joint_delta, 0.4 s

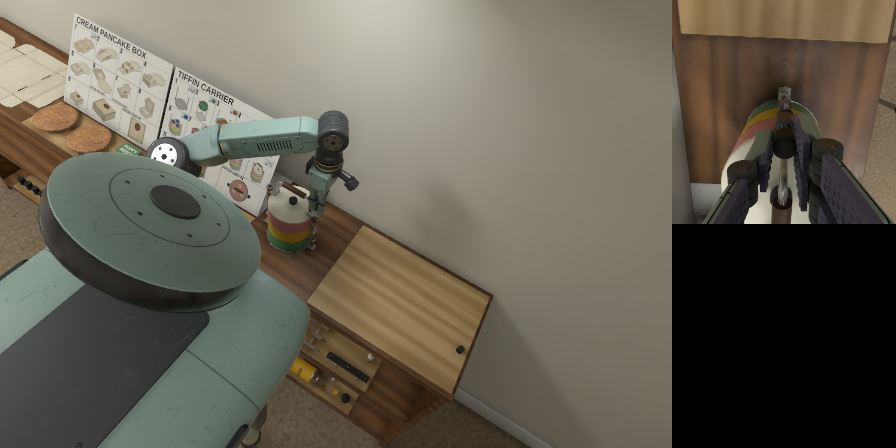R joints -66 108 61 116 60 106 28, 594 20 209, 0 0 -100, -100 -5 0, 15. Torso joints 552. Base. Camera -34 -275 1037, 57 21 -79, 52 -84 15

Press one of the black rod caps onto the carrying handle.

R496485516522517485495493 B500500500
